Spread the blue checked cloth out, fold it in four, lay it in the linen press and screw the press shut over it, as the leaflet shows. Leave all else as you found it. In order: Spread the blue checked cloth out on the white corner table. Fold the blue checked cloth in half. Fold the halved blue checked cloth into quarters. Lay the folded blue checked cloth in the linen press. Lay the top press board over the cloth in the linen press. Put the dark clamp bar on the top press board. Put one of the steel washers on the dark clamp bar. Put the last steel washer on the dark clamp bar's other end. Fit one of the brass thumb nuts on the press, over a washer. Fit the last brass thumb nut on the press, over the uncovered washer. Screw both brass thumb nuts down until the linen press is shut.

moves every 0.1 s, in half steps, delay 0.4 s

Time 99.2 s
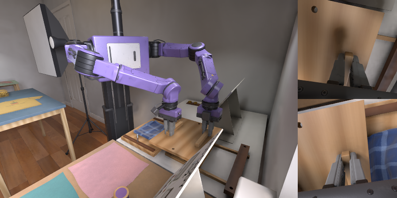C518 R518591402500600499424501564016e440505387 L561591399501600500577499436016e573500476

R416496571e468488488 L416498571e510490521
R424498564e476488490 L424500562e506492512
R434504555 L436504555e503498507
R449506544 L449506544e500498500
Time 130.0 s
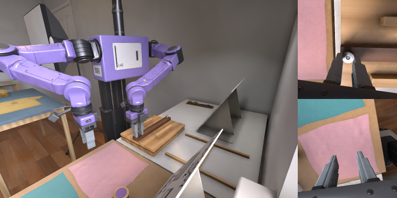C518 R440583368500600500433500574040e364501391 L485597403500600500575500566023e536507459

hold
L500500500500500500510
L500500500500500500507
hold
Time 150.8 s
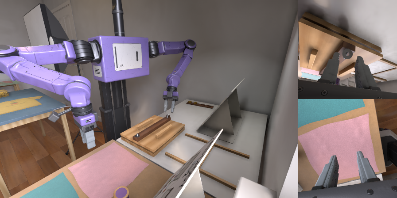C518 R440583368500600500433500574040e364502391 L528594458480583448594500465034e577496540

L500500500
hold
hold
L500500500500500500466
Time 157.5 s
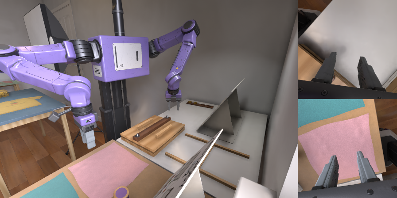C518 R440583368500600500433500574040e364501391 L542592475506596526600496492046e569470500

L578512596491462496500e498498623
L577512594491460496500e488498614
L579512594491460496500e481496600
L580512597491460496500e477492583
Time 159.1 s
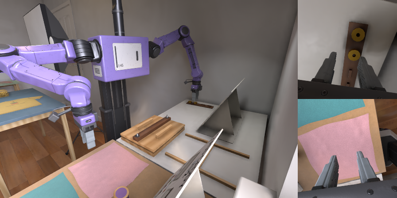C518 R440583368500600500433500574040e364501391 L597601541500600501562500579046e566470556

hold
L500516500
L500532500e518522484
L498542500e521530482
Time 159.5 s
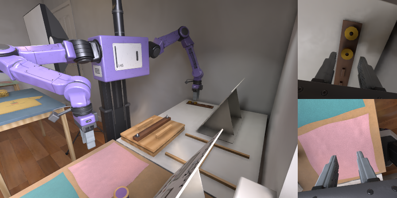C518 R440583368500600500433500574040e364501391 L598601543500600500561500580046e566470557

L500542500e517530490
L500532498
L502522500
L500510500
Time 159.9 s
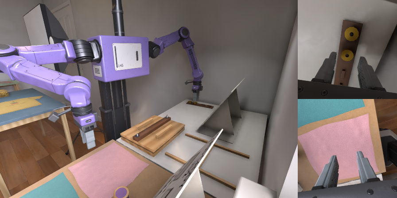C518 R440583368500600500433500574040e364501391 L598604543500600500561500580046e568473555

hold
hold
L500500500500500500460
L500500500500500500460
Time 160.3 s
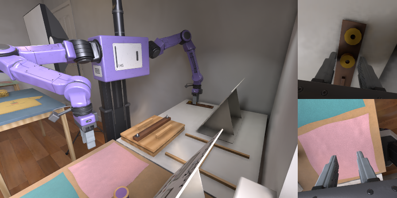C518 R440583368500600500433500574040e364501391 L598610543500600500561500579046e570477555

L500500500500500500471
hold
hold
Le495504513
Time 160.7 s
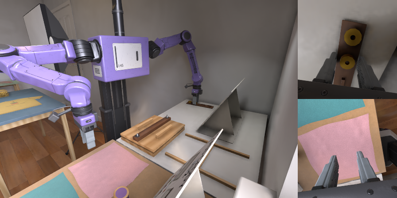C518 R440583368500600500433500574040e364501391 L598610543500600500561500579029e570477555

Le490510526
Le486514536
Le483516539
Le480516541
Le481518537
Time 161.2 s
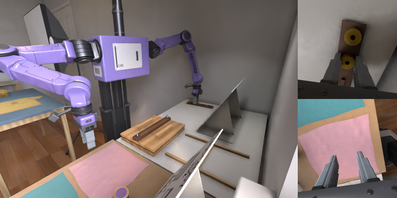C518 R440583368500600500433500574040e364501391 L598610543500600500561500579029e569478557

Le482516533
L500492500
L498472500
L497456487
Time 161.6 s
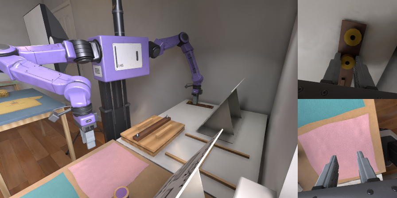C518 R440583368500600500433500574040e364501391 L598610543500600500561500579029e566481564

L491450457
L485454425
L480462399e510484476
L478468384e513496478
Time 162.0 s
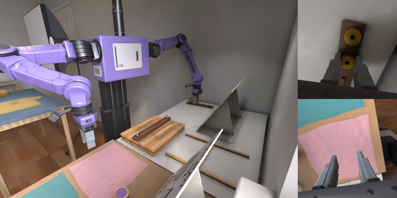C518 R440583368500600500433500574040e364501391 L598608543500600500561500579029e564478565

L475470379e515508479
L473472379e517514479
L466472381e520520476
L460472382e524520469
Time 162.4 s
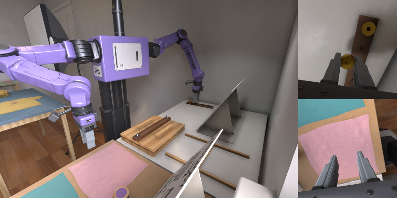C518 R440583368500600500433500574040e364501391 L595599528500600501561499579029e565474561

L453474384e525508452
L448476387e526494430
L437478391e524482413
L428478393e519472402
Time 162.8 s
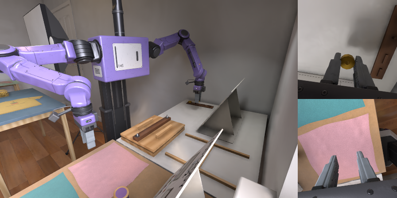C518 R440583368500600500433500574040e364501391 L589594506500600501561499579029e569477556

L421480400e511472398
L416482403e505474397
L411484407e498478395
L408486409e490480391
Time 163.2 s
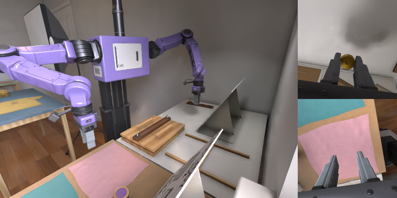C518 R440583368500600500433500574040e364501391 L579590485500600501561499579029e573474540

L407488413e482484391
L407490415e476488392
L404492416e469494394
L402494418e462498397
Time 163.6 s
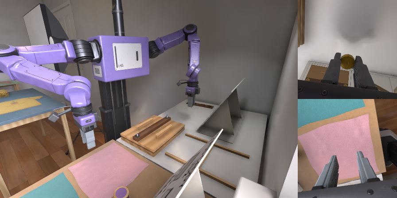C518 R440583368500600500433500574040e364501391 L563587467500600501561499579029e573469520

L402496418e456502399
L402496420e449504402
L401498422e445508407
L399498423e442512413
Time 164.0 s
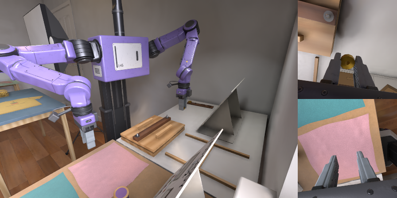C518 R440583368500600500433500574040e364501391 L545585451500600501561499579029e568468500

L399500423e439516418
L399500421e434520423
L401500422e430524428
L401498422e427526434
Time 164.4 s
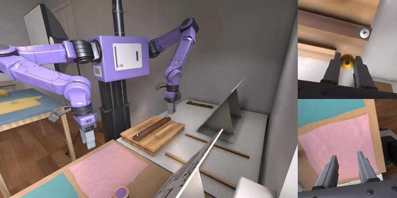C518 R440583368500600500433500574040e364501391 L526585437500600501561499580029e558469482

L399498423
L402498426e424532446
L409500432e433540454
L423498441e450544466
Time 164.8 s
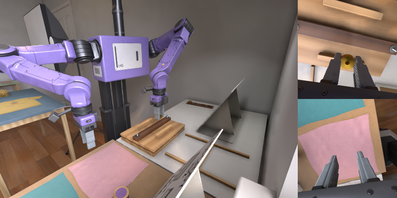C518 R440583368500600500433500574040e364501391 L507585422500600501561499580029e545474468

L446500457e468538478
L469500474e484528488
L488500489
hold
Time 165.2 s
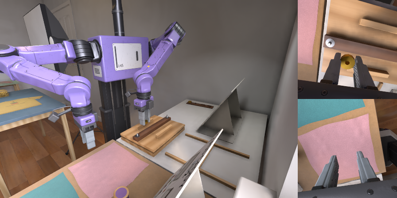C518 R440583368500600500433500574040e364501391 L489585409500600501561499579029e532481459

hold
hold
hold
Le508508502
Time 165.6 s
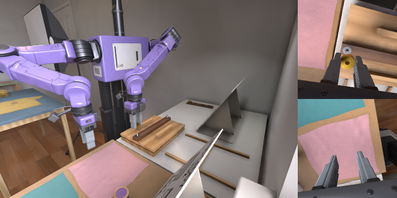C518 R440583368500600500433500574040e364501391 L483585405500600500561500580029e530485457

Le520528503
Le530544505
Le535556508
Le533560510
Le523546507
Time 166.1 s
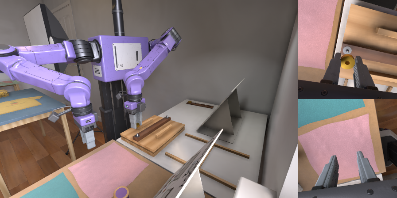C518 R440583368500600500433500574040e364501391 L483585405500600500561500579029e532486458

hold
hold
L500500500
hold
